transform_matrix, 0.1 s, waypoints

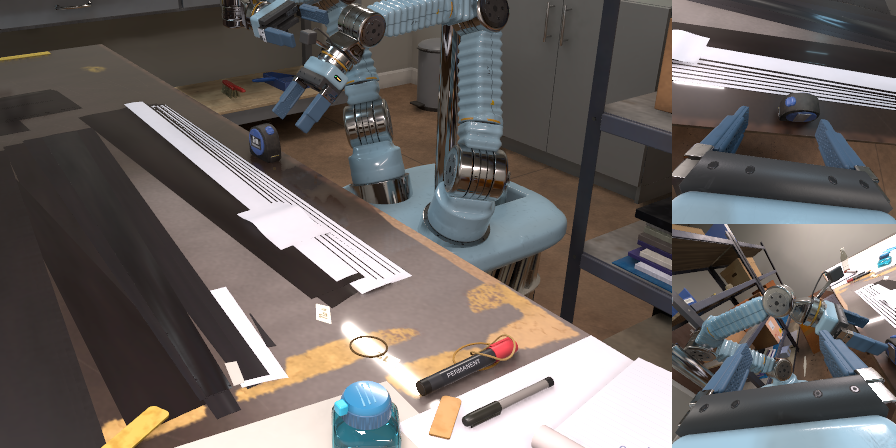R 320 -60 213, -25 97 -7, 92 22 -31, 94. L 447 91 82, 70 -4 -71, -6 -100 0, 94. Camera 1118 1307 528, -48 -76 -44, -84 54 -2
right matrix: 0.284 0.925 -0.253 0.320 0.142 0.220 0.965 -0.060 0.948 -0.310 -0.069 0.213; gripper: 0.094
left matrix: 0.707 -0.063 0.705 0.447 -0.047 -0.998 -0.041 0.091 0.706 -0.004 -0.708 0.082; gripper: 0.094

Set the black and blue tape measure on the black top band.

right matrix: 0.283 0.925 -0.253 0.320 0.143 0.220 0.965 -0.060 0.948 -0.309 -0.069 0.213
left matrix: 0.697 -0.115 0.708 0.475 -0.084 -0.993 -0.079 0.061 0.712 -0.004 -0.702 0.062
